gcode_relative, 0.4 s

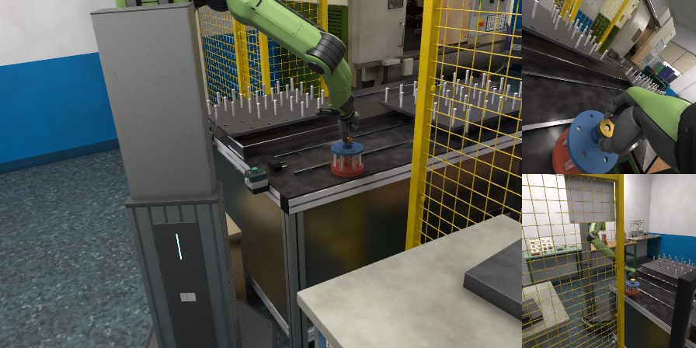R 305 -552 131, 13 -10 -99, 94 -31 15, 36, tips 15 21 124, 24 72 126, 6 73 125, -10 40 65. Base. Camera -1259 -327 747, 90 6 -43, 3 -100 -7

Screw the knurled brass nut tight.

G91 G1 X0.4 Y-0.6 Z-0.2 A-0.1 B0.0 C-1.2 S16.7
M100 (thumb) -0.1 4.1 0.0
M100 (index) 0.2 -5.6 0.0
M100 (middle) 0.0 -4.9 0.1
